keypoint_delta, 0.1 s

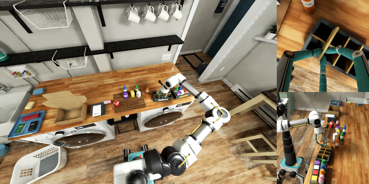R 222 810 560, -10 96 25, 99 7 13, 7, tips 0 -7 200, 10 6 199, -10 6 199. Camera 1934, 0 80 59, 100 1 0

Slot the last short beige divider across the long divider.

R500500500507500502493499500t500515495i497490497m503489497
